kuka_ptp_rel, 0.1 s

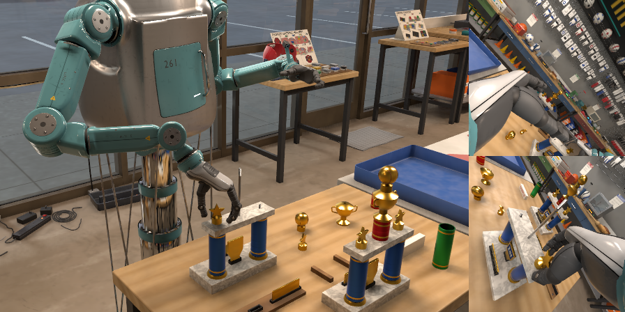R joints 15 45 -39 113 27 -59 27, 410 -212 200, 0 0 -100, 94 35 0, 51, tips 15 14 125, 22 80 126, 4 80 125. L joints -24 20 42 117 111 -66 28, 322 328 429, 24 -97 4, -96 -24 14, 96, tips 15 12 123, 21 -106 124, 4 -106 125. Torso joints 520. Base. Camera 1088 -1081 781, -55 76 -36, 81 59 1

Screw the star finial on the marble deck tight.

R: PTP_REL {A1 0.25, A2 0.24, A3 0.23, A4 0.74, A5 0.37, A6 -0.76, A7 0.13}
